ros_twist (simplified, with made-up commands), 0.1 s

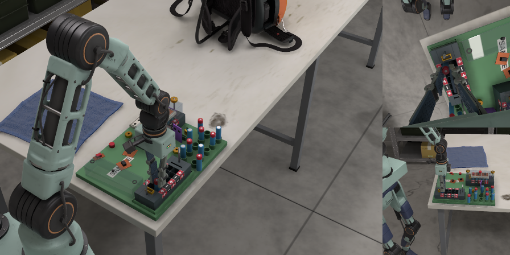R 379 145 957, 0 0 -100, -33 94 0, 16. Base. Camera -101 -791 2066, 40 64 -66, 84 -54 0

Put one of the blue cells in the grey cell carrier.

twist: {linear: {x: -0.002, y: -0.006, z: -0.016}, angular: {x: 0.04, y: 0.07, z: 0.00}}
gripper: {position: 0.032}
cmd_vel: {linear: {x: 0.000, y: 0.000}, angular: {z: 0.00}}
